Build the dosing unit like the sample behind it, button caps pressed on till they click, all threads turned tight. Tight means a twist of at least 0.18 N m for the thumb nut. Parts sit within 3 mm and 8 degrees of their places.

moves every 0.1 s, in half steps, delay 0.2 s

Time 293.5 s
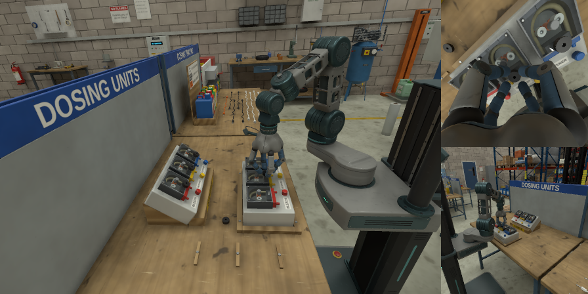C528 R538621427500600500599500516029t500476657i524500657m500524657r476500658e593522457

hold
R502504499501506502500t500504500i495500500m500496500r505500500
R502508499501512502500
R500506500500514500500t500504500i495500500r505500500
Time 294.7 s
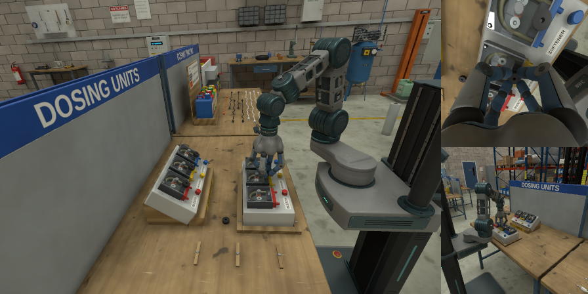C528 R538623426500600500584500446020t500480656i519500657m500519656r481500657e594523456

R500500500500612500500
R503500501500614500500
R503500501500614500500
R502500499498612501500e507506496
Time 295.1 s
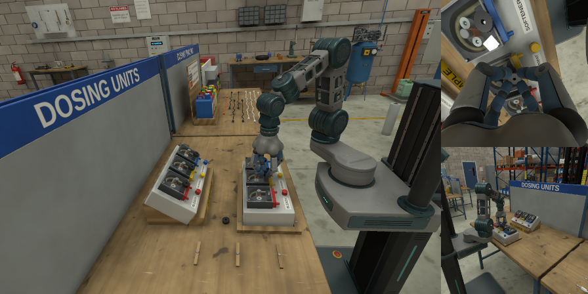C528 R537623426499600501518501402019t500481656i519500657m500519656r481500657e594523456

R502500499498612501500
R502500499498612501500
R500500500499612498500
R502500499499612498500
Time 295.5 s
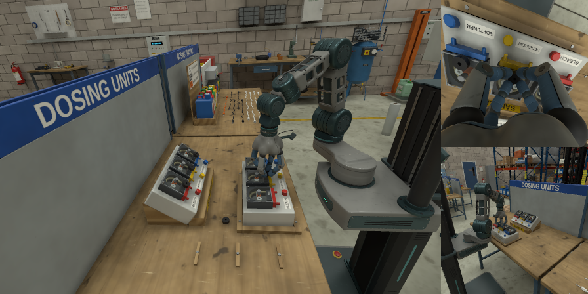C528 R537623427499600500439500421019t500481656i519500657m500519656r481500657e594524456

R502500499500612500500
R502500499500612500500
R502500499498612501500e509506495
R502500499498612501500
